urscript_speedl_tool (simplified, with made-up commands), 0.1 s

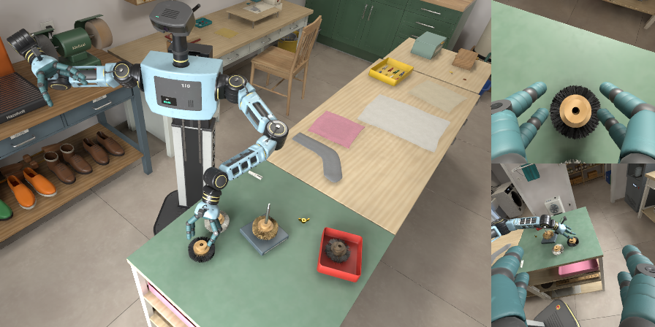R -549 654 1015, 71 44 -54, -68 25 -69, 112, tips 19 -66 131, 19 66 131, -19 66 131, -19 -66 131. L -85 1053 732, -19 82 -55, -95 0 32, 61, tips 19 39 132, 19 -39 131, -19 -40 131, -19 39 131. Base. Camera 1158, 5 68 73, 100 -7 0

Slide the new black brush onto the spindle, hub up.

right: speedl(in_tool([-0.001, 0.003, -0.002, 0.00, 0.00, 0.00]), a=5)
right: rq_move(0)
right: set_thumb([0.000, 0.000, 0.000])
right: set_index([0.000, 0.000, 0.000])
right: set_middle([0.000, 0.000, 0.000])
right: set_ring([0.000, 0.000, 0.000])
left: speedl(in_tool([-0.023, 0.014, 0.052, -0.04, 0.03, 0.03]), a=5)
left: rq_move(114)
left: set_thumb([0.000, 0.000, 0.000])
left: set_index([0.000, 0.000, 0.000])
left: set_middle([0.000, 0.000, 0.000])
left: set_ring([0.000, 0.000, 0.000])
set_base([0.000, 0.000, 0.00])
